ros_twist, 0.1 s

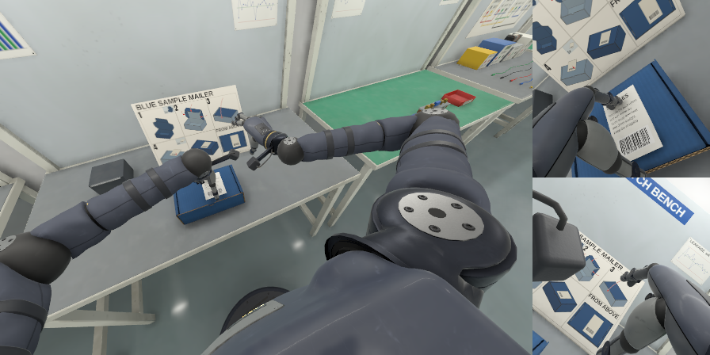R 568 -256 1027, 67 6 -74, 74 7 67, 96, tips 15 -12 123, 24 106 124, 7 106 125, -10 40 66, -21 39 60. L 539 -92 896, -11 2 -99, -99 11 11, 96, tips 15 10 123, 23 -104 125, 6 -105 125, -10 -41 64, -21 -38 58. Base. Camera 112 -42 1421, 52 -35 -78, -56 -83 0

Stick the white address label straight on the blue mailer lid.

right_twist: {linear: {x: 0.000, y: 0.000, z: 0.000}, angular: {x: 0.00, y: 0.00, z: 0.00}}
right_gripper: {position: 0.096}
right_thumb: {thumb_x: 0.000, thumb_y: 0.000, thumb_z: 0.000}
right_index: {index_x: 0.000, index_y: 0.000, index_z: 0.000}
right_middle: {middle_x: 0.000, middle_y: 0.000, middle_z: 0.000}
right_ring: {ring_x: 0.000, ring_y: 0.000, ring_z: 0.000}
right_little: {little_x: 0.000, little_y: 0.000, little_z: 0.000}
left_twist: {linear: {x: -0.092, y: 0.015, z: 0.000}, angular: {x: 0.00, y: 0.00, z: 0.00}}
left_gripper: {position: 0.096}
left_thumb: {thumb_x: 0.000, thumb_y: 0.000, thumb_z: 0.000}
left_index: {index_x: 0.000, index_y: 0.000, index_z: 0.000}
left_middle: {middle_x: 0.000, middle_y: 0.000, middle_z: 0.000}
left_ring: {ring_x: 0.003, ring_y: 0.004, ring_z: 0.011}
left_little: {little_x: 0.000, little_y: 0.000, little_z: 0.000}
cmd_vel: {linear: {x: 0.000, y: 0.000}, angular: {z: 0.00}}
